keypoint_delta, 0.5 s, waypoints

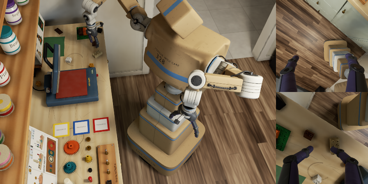R -278 1293 1370, 0 100 1, 60 1 -80, 48, tips 0 -33 147, 0 32 147. L 229 1129 650, 0 100 0, -74 0 67, 126, tips 0 75 146, 0 -74 147. Base. Camera 1356, 1 80 60, 100 -1 0

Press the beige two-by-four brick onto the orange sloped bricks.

R519515455490500495511499501t500500500i500500500 L500500500500500500500500500 B500500500
